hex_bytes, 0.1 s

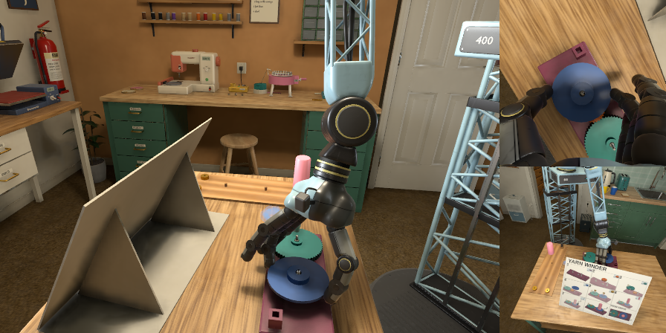R 95 401 440, -27 92 -30, -77 -2 64, 102, tips 0 -65 176, 30 95 176, 0 60 178, -30 102 174. Camera 463, 1 40 91, 100 -2 0

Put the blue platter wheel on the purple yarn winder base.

7F87FF81C8008008006C7800800800800800800800800800800800800
